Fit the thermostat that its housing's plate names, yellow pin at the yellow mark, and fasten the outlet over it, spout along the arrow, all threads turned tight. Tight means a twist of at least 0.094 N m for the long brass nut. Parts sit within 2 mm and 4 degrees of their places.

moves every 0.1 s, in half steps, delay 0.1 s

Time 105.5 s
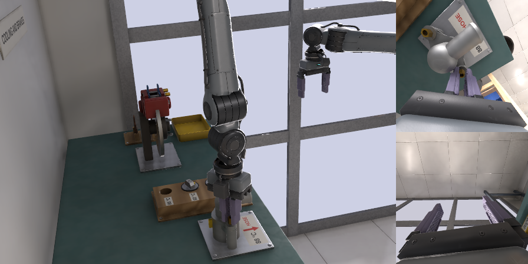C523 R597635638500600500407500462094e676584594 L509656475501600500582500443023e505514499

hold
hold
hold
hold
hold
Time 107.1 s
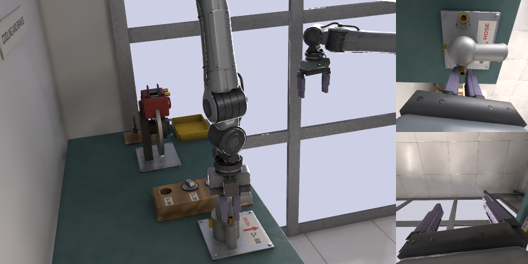C523 R597635638500600500407500462094e676584594 L509654475500600500599500517018e505513499

L501500502500384500500
L500500500500386500500
L499500498500386500500
L500500500500386500500
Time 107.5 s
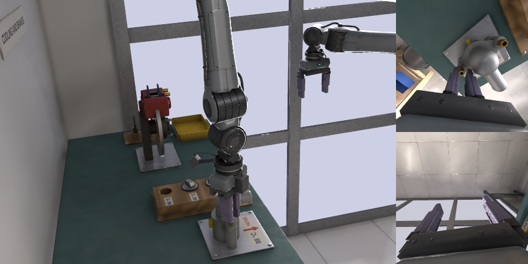C523 R597635638500600500407500462094e676584594 L509654475500600500549500587018e505513499

L500500500500386500500
L500500500500386500500
L500500500500386500500
L500500500500384500500
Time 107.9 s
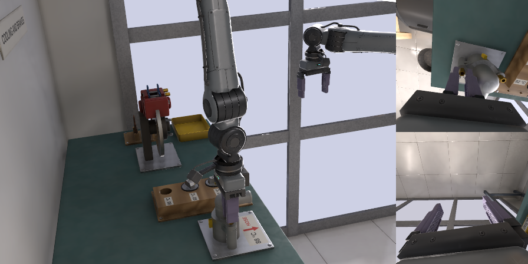C523 R597635638500600500407500462094e676584594 L509654475500600500465500594018e505513499

L500500500500384500500
L500500500500386500500
L500500500500386500500
L500500500500386500500
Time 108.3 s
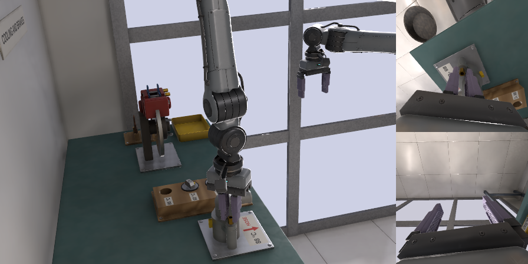C523 R597635638500600500407500462094e676584594 L509654475500600500405500533018e505513499

L502500499500386500500
L500500500500386500500
L500500500500386500500
L500500500500384500500
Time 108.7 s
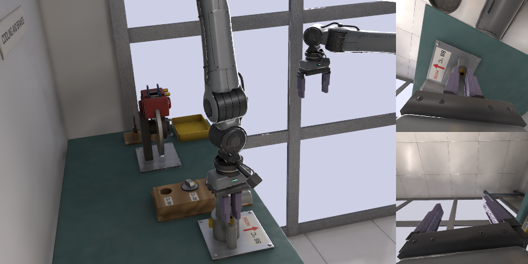C523 R597635638500600500407500462094e676584594 L509654475500600500414500448018e505513499

L500500500500390500500
L500506500500412500500
L500510500500440500489
L500508500500468500500
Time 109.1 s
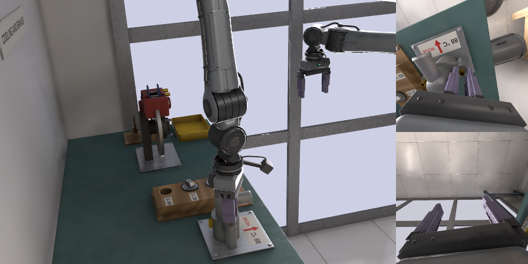C523 R597635638500600500407500462094e676584594 L509655475500600500477499403018e505513499

hold
hold
L500500500500500500500
hold
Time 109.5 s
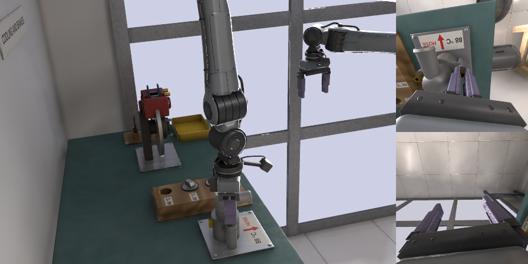C523 R597635638500600500407500462094e676584594 L509656475500600500491500400012e505514498

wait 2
L500500500500522500500
L500500500500548500500
L500500500500578500500
L500500500500602500500
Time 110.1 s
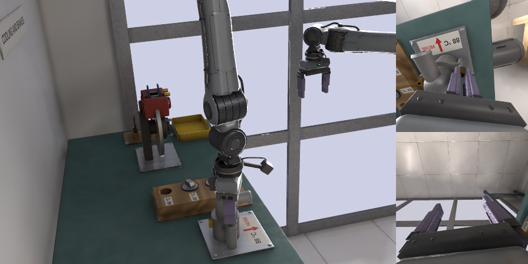C523 R597635638500600500407500462094e676584594 L509656475500600500474500403012e505514498

L500500500500612500500
L500500500500616500500
L500500500500616500500
L500500500500614500500
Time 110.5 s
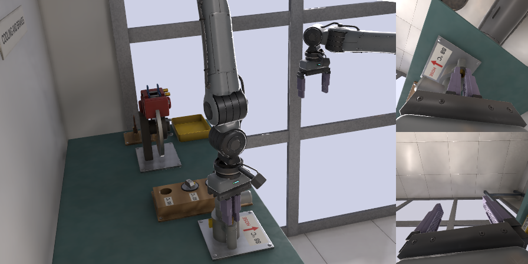C523 R597635638500600500407500462094e676584594 L509656475499600500411499454012e505514498

L500500500500614500500
L501500502500614500500
L501500502500614500500
L501500502500614500500
